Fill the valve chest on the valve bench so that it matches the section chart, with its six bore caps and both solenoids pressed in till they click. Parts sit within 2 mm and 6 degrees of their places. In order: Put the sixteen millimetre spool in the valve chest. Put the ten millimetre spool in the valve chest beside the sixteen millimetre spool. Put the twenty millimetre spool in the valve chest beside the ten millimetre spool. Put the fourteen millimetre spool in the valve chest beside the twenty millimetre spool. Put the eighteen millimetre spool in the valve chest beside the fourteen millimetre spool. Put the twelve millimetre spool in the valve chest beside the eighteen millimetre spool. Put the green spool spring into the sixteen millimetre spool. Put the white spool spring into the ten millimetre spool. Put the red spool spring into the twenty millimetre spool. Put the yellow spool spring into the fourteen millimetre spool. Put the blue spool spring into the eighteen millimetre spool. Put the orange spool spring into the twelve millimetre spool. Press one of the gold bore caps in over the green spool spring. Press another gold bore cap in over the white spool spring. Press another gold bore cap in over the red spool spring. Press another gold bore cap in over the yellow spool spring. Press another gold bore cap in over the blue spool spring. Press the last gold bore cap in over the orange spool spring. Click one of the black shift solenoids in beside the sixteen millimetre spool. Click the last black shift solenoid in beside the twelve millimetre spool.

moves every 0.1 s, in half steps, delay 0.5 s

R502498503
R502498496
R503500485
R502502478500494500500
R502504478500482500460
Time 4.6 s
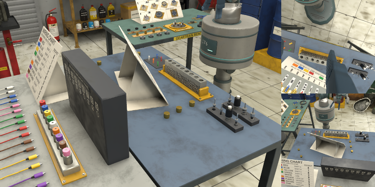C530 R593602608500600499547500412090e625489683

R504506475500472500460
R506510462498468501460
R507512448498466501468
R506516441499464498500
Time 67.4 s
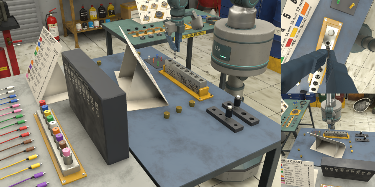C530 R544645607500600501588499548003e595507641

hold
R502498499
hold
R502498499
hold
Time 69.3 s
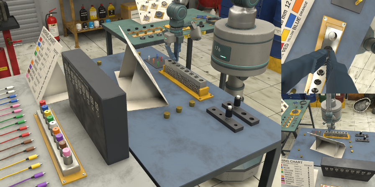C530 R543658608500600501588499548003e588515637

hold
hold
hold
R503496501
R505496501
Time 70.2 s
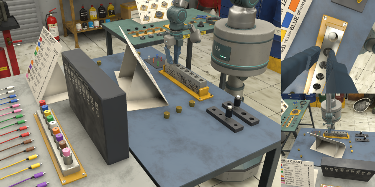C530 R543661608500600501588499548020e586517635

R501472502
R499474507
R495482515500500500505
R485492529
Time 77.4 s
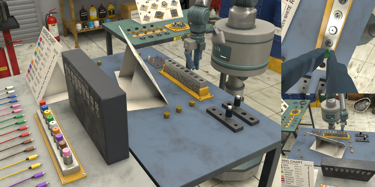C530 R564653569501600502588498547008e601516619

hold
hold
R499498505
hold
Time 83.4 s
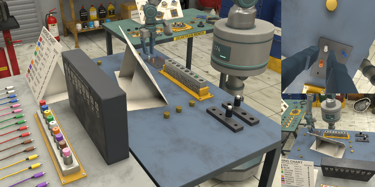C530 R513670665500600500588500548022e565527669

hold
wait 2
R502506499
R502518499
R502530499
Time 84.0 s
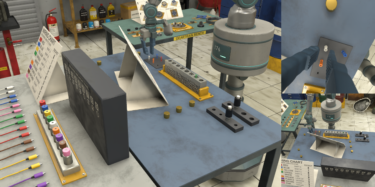C530 R513670664500600500588500548022e566527668

R502534499
R502526499
R499512498
R501504497
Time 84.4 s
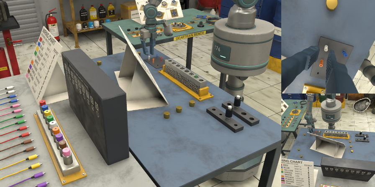C530 R513672664500600500588500548022e565527668

R501500497
hold
R502498499
R503498501500500500478
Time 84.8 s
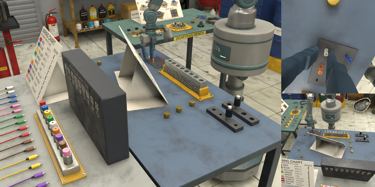C530 R512678664500600500588500548022e562532668

hold
hold
hold
hold
R503498498
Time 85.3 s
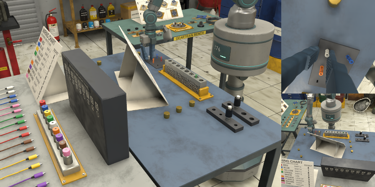C530 R512679664500600500588500548022e561533668

R503496498
R503488498
R502476499
R502470499
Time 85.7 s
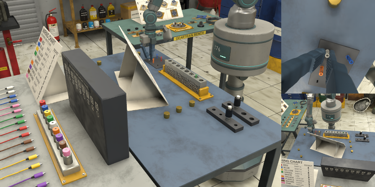C530 R512679664500600500588500548008e561533668

R503472501
R503484501
R502492499
hold
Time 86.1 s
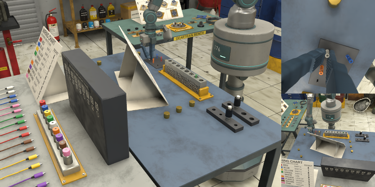C530 R512677664500600500588500548008e562532668

hold
R509492488
R516488475
R528478452
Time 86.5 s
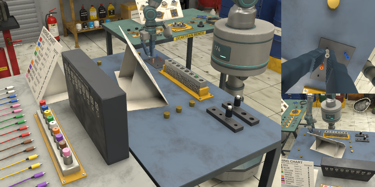C530 R512673664500600500588500548008e564529668

R540470433
R549464419
R550464414
R551464411499500498500
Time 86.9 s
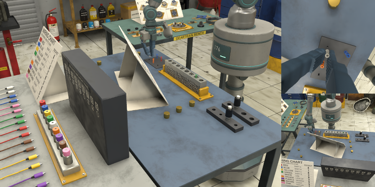C530 R513673662500600500588500548008e564529668

R551462411
R552464413
R552466413499500498500
R551468411
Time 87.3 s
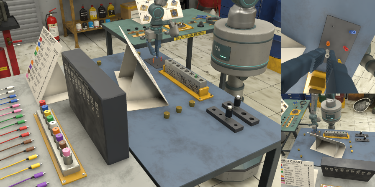C530 R521667648500600501588500548008e570523660

R550472410
R553480410499500498500
R552484409
R553488408
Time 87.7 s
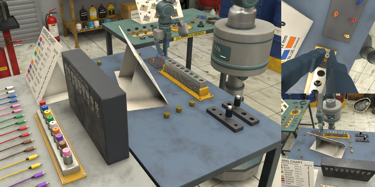C530 R530660631500600501588500547008e579516650

R553490408499500498500
R552492409
R550492410
R550494414
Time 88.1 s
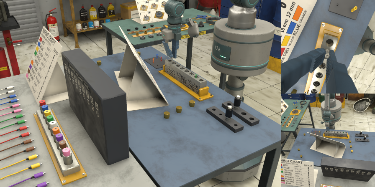C530 R541655612500600501588499547008e588513640

R545496421
R534498442499500498500
R520500466
R508500486
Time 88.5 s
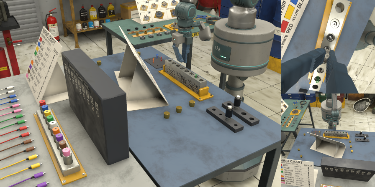C530 R552653592501600501588499547008e595513630

hold
hold
hold
hold
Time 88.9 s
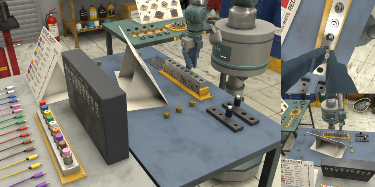C530 R562653575501600502588498547008e600515622

hold
R500498504
R499498507
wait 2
R501496502
hold
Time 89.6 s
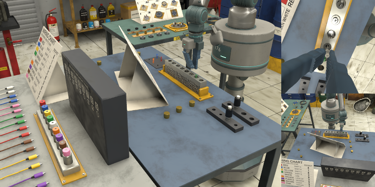C530 R562653574502600501588498547008e600516620

R501500502
R501510502498500501500
R501516502497500502500
R502516503
R502516503
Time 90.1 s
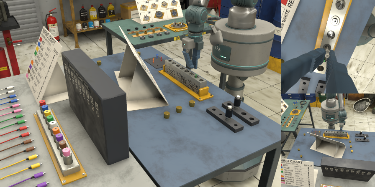C530 R562653574502600501588498547008e600516621

R502518503
R501518502
R499514503
R499510503
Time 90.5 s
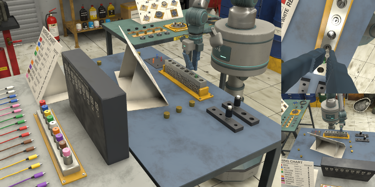C530 R562655574501600500588499547008e600517620

hold
hold
hold
R502498503500500500514
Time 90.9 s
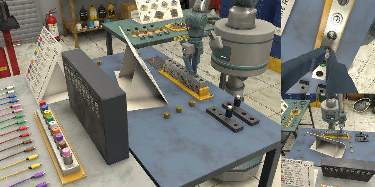C530 R562660574501600500588499547008e598519618

hold
hold
R501496502
hold
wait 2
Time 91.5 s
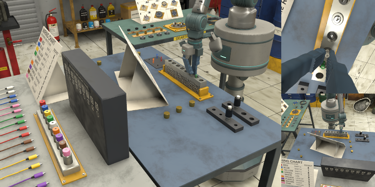C530 R562661574501600500588499547008e598520618

hold
R502498503
R505498504
R506496506
R505492504
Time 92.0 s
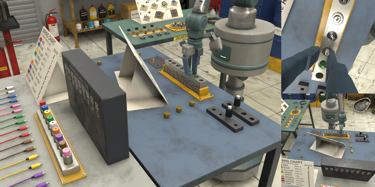C530 R562661574501600500588499547022e598520618

R503486505
R502476503
R501472506
R498478513
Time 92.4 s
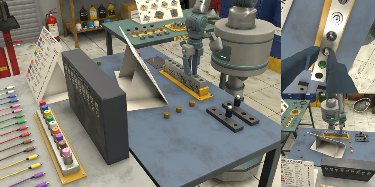C530 R563661574501600500588499547022e598520618

R493486527
R482494549
R473498573
R467500592
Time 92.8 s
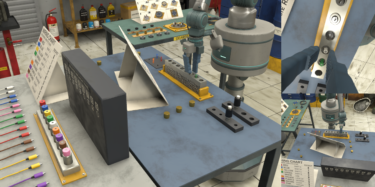C530 R563659575501600500588499547022e599518619

R466498602
R464500603
R463500604
R463502604
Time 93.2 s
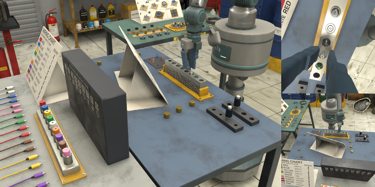C530 R561656580501600500588499547022e599515623

R464504606
R464510603501500502500
R464514603
R463520601
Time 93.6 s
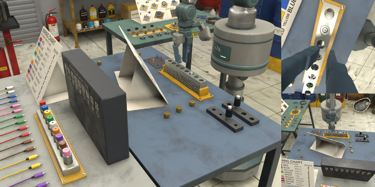C530 R552656603501600499588499547022e593512633

R463524601
R465526600
R465526596
R467526592
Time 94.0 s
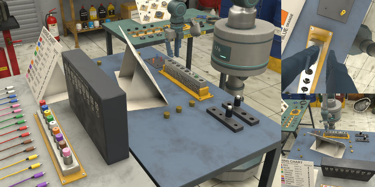C530 R544658625501600499588500547022e587511645

R474526575
R484526548
R492518523
R499508507
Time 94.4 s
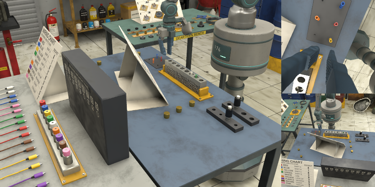C530 R536664646501600499588500547022e579514656

hold
R502498499501500502500
hold
hold
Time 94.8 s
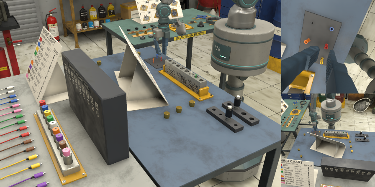C530 R531670660501600499588500547022e572519665

hold
hold
R504496495
hold
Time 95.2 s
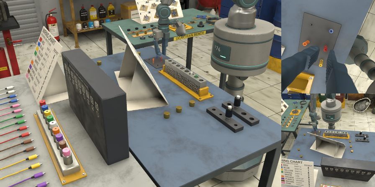C530 R531670660500600500588500547022e571520666

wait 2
R502508499
R502520499
R501532497
R502534499
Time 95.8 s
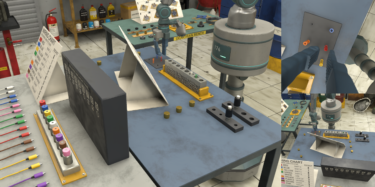C530 R531670660500600500588500547022e572520665

R502524499
R502512499
R499504498
R499502498
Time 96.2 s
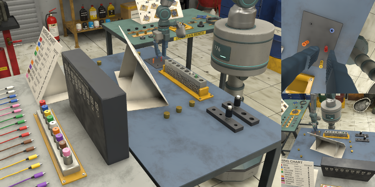C530 R531673660500600500588500547022e570522665

hold
hold
R504498500500500500478
hold
